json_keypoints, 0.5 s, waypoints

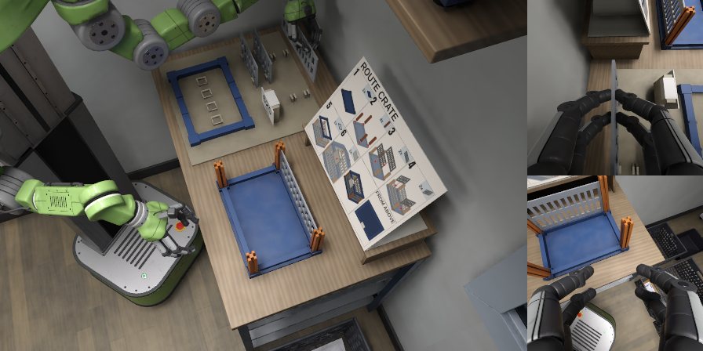R 467 -55 204, 52 30 -80, 50 -87 0, 58, tips 18 -36 146, 18 37 147, -18 37 146, -18 -37 146. L 430 645 217, 46 -30 -83, -62 -78 -7, 0, tips 19 4 146, 18 -10 146, -18 -7 147, -18 7 146. Base. Camera 852 -290 1268, -26 40 -88, 86 52 -2
{"right": {"points": [405.0, -90.2, 299.5, 448.1, -20.9, 203.5, 486.7, -88.1, 203.5], "thumb": [18.0, -36.4, 146.3], "index": [18.4, 37.2, 146.6], "middle": [-18.4, 36.9, 146.3], "ring": [-18.4, -36.7, 146.3]}, "left": {"points": [374.6, 681.2, 316.7, 424.1, 637.6, 215.9, 436.6, 653.2, 217.3], "thumb": [18.7, 4.5, 145.8], "index": [18.4, -9.7, 145.6], "middle": [-18.4, -7.2, 146.7], "ring": [-18.4, 7.0, 145.9]}, "base": [0.0, 0.0, 0.000]}

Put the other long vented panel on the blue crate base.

{"right": {"points": [405.3, -90.5, 300.0, 448.3, -20.9, 203.9, 487.2, -88.6, 204.0], "thumb": [18.0, -35.8, 146.3], "index": [18.4, 37.4, 146.5], "middle": [-18.4, 37.2, 146.3], "ring": [-18.4, -37.1, 146.3]}, "left": {"points": [387.7, 569.0, 369.3, 437.7, 526.4, 268.4, 450.6, 542.1, 270.2], "thumb": [18.6, -14.2, 134.8], "index": [18.4, 16.3, 130.8], "middle": [-18.4, 21.7, 128.8], "ring": [-18.4, -20.6, 130.0]}}
